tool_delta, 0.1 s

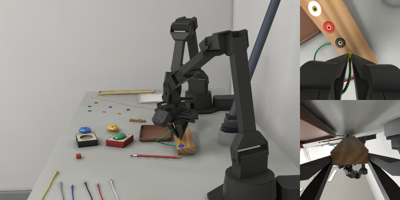R 99 454 1553, 4 18 -98, 99 -14 2, 60. L 92 472 1370, 13 97 22, 81 3 -58, 6. Camera 527, -1 24 97, 100 2 0

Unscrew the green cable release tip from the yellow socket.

R500500500500500500496 L500500500500500497496
